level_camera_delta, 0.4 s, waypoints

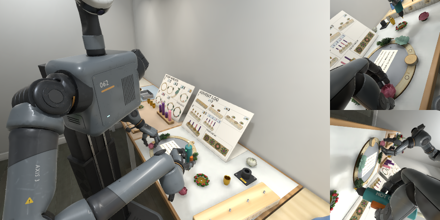R 95 537 543, 76 39 52, -57 0 82, 33, tips 17 19 124, 26 69 125, 6 68 126, -13 41 61. L -92 640 768, 1 100 1, -99 1 10, 30, tips 17 -21 124, 25 -68 125, 6 -68 125, -13 -42 61. Base. Camera 680, -1 47 88, 100 1 0

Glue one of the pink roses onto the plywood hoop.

R501500500500500500485t500510499i500494499m500496499r500500500 L500509501500499501485t500497499i500501500m500502499r500500500 B500500500
